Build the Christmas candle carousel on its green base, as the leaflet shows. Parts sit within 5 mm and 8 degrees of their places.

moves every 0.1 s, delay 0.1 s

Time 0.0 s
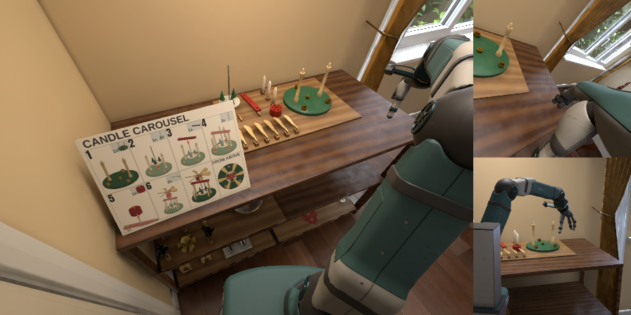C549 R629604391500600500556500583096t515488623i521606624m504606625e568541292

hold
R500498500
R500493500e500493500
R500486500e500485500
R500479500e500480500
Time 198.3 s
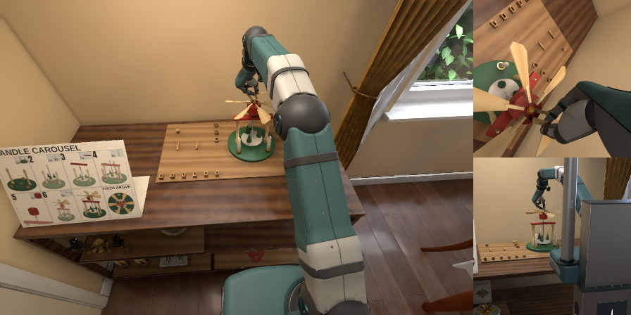C549 R521620434554579530416547528000t515540624i517556625m507545564e534566327

R501503498504501501500
R501504498504501501500
R500504500503501501500
R500503500
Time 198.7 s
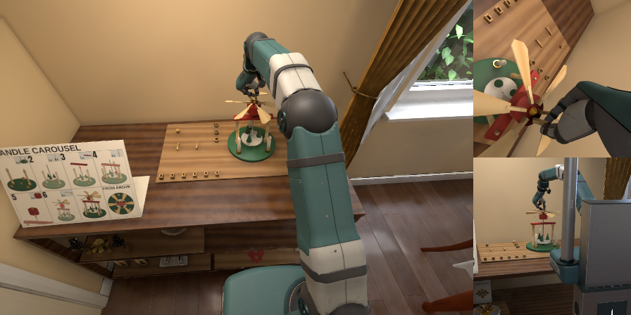C549 R521621434553578534416543532000t515540624i517556625m507545564e534562324

R500502501
R500501501
R500501501501501501500
R501501501503503502500
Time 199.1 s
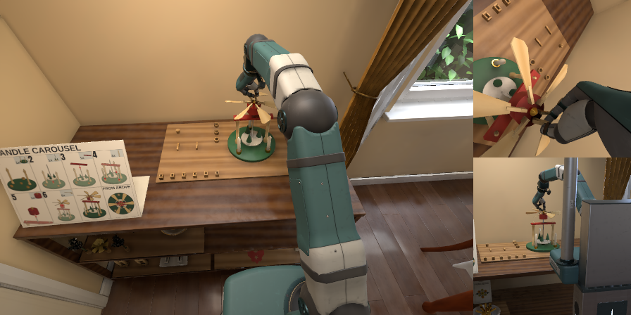C549 R521622434553578534416543533000t515540624i517556625m507545564e534562323

R502499500506506504500
R502499498508508506500
R502499497509510508500
R503499498510510509500
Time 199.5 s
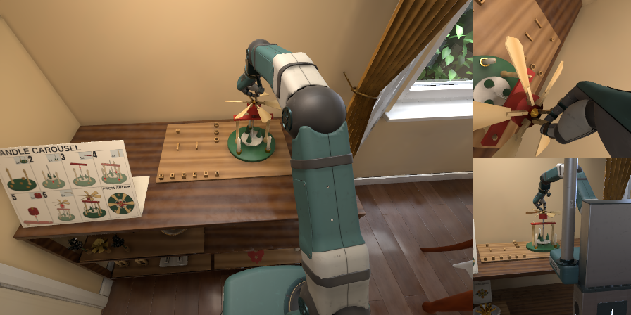C549 R522622434550578536417533545000t515540624i517556625m507545564e535558320

R503499498510510509500t501506498i500495498m500500501
R503499497510510510500t501505498
R503499497511510510500t501506498i500494498
R503500497511508510500t501507498i501493498m500500499
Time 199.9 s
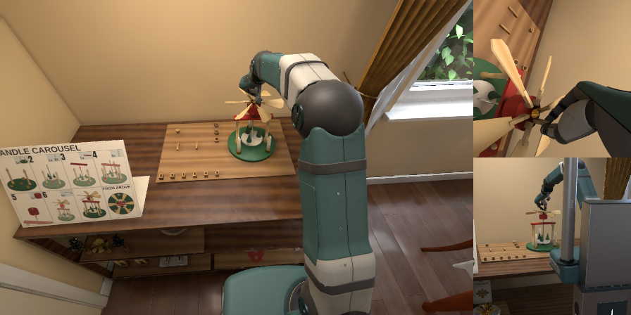C549 R523622434545580541422513561000t515540624i516556625m507545565e537551314

R502500496511505508500t501509497i501492497
R501501496512502504500t501505499i500496499
R500502495513498499500i501496499
R500503495513494494500m500500501
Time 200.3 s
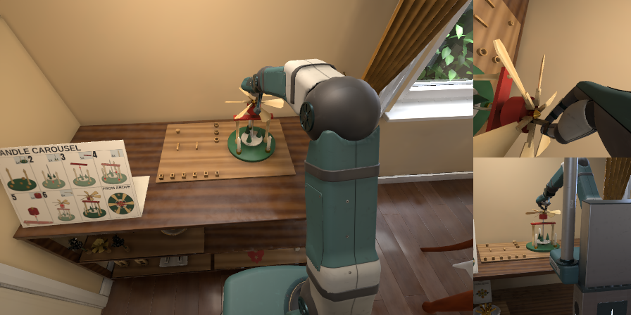C549 R523622432540575552425494566000t515540624i516556625m507545564e539547308

R499502496511494493500i501495498
R499502496509495494500
R499502498506497496500
R500502499
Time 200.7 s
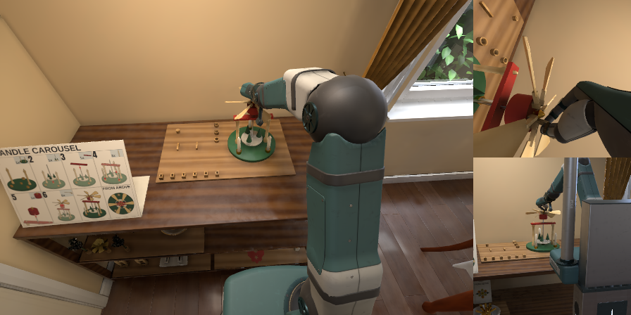C549 R523622431542562566420491559000t515540624i516556625m507545565e539545306

R501501499501500499500
hold
R500500500500500500500
hold
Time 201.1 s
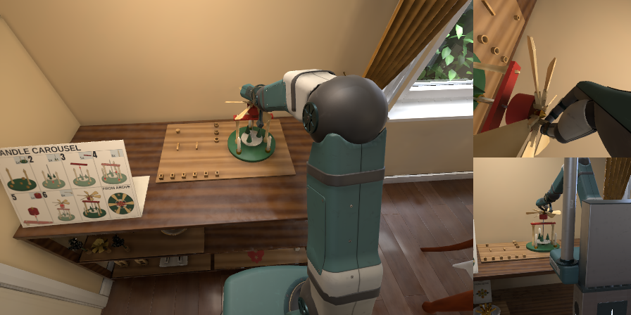C549 R523623431542561568419491558000t515540624i516556625m507545565e539545306

hold
hold
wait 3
R500501500498500499500
R500502500496500499500
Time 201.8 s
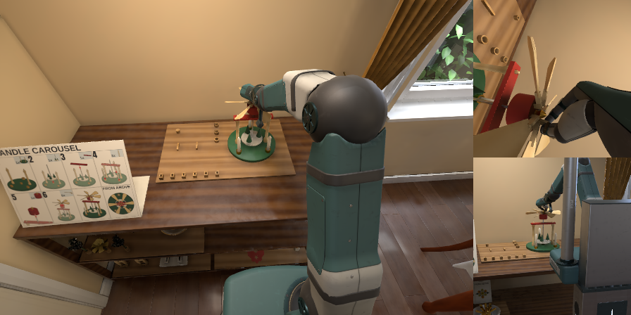C549 R523623431542561567419491558000t515540624i516556625m507545565e539545306

R500502500495501501500
R501500500493503504500
R502499501490506507500
R501498502488507509500
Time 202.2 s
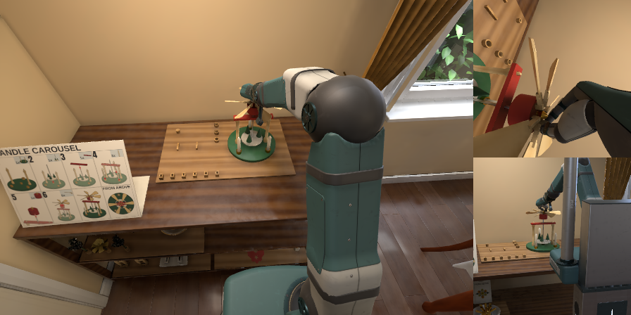C549 R523624431542567562421494560000t515540624i516556625m507545565e539546306

R501498501488508510500
R502498501489509510500
R502499501490510510500
R502499501491511510500
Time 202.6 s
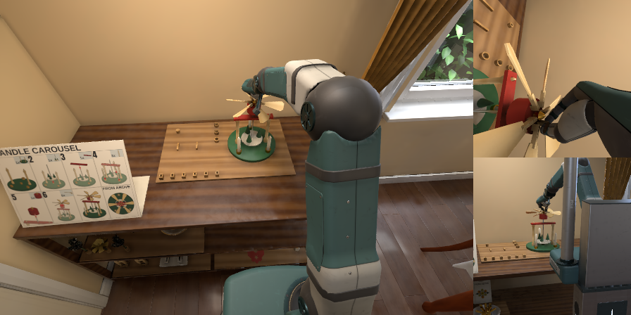C549 R524623431538581544429495571000t515540624i516556625m507545565e539547308

R502500501491511510500
R503500500492512510500
R503501500493512510500
R502501500493513510500
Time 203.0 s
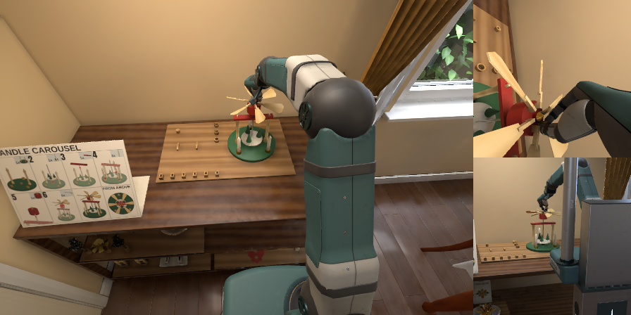C549 R524624430531592526443496582000t515540624i516556625m507545565e539549311

R502502500494513511500
R502501500495513510500
R503501499496513510500
R503502499496514510500
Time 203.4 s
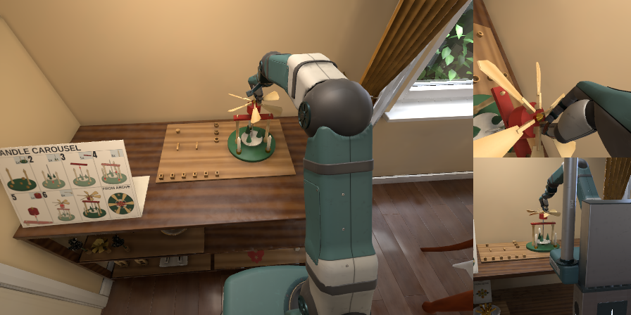C549 R525625430519597512461496592000t515540624i516556625m507545565e540551313

R502502499496513510500
R502501499497512509500
R502500499498511508500
R502500498499510508500
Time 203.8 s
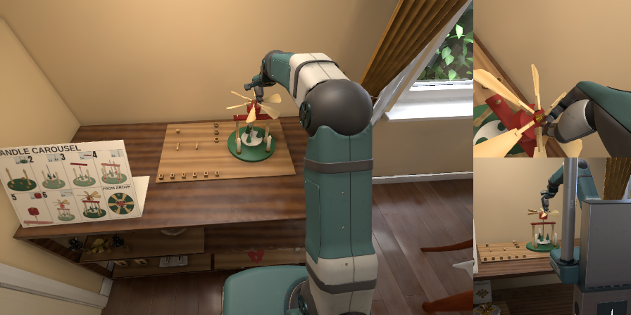C549 R525625429506600504480497598000t515540624i516556625m507545565e540551314

R502500498499509507500
R501500499499508506500
R501500499500506505500
R501500499500505504500
